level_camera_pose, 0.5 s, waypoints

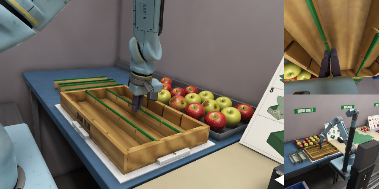R 0 252 648, -8 99 11, -81 0 -58, 4. Base. Camera 299, 2 30 95, 100 -8 0
R500563412492599511419500442004 B500500500

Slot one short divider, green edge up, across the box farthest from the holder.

R500563412492599511419500442016 B500501500
